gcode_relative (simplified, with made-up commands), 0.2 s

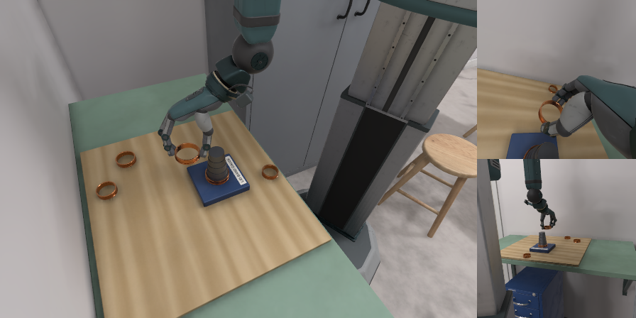R 503 -258 142, 28 12 -95, 60 -80 8, 49, tips 15 13 124, 22 78 126, 4 78 126. Base. Camera 762 80 560, -54 -42 -73, -63 78 2

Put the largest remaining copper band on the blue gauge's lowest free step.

G91 G1 X-29.3 Y17.6 Z7.2 A0.1 B1.6 C1.0 S34.9
